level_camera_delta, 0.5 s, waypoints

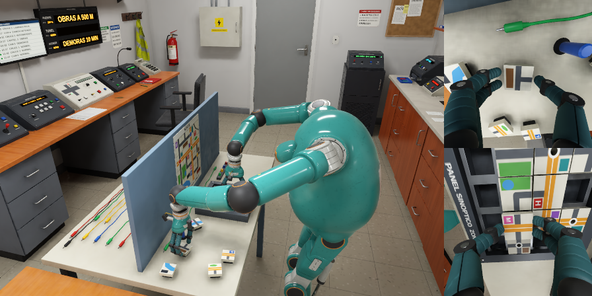R 46 857 1305, -1 100 0, -96 -1 27, 44, tips 0 -31 145, 12 30 146, -12 30 146. L -163 873 951, 0 100 -2, 46 2 89, 54, tips 0 36 146, 12 -35 146, -12 -35 146. Base. Camera 910, -1 43 90, 100 1 0

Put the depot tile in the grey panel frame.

R500504500500500500485t500513497i500489498m500490498 L500503500500500500476t500487498i500509499m500510499 B500500500
